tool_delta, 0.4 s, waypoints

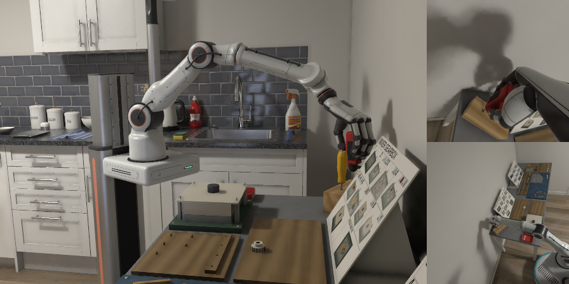R 459 296 1418, 2 100 -5, 77 -4 -64, 35, tips 22 39 176, 30 96 178, 5 95 179, -17 88 173, -39 91 155. Base. Camera 471, 0 17 99, 100 2 0

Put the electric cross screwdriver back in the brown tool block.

R500499520500500500485t504537487i499476493m501486495r500501500 B500500500
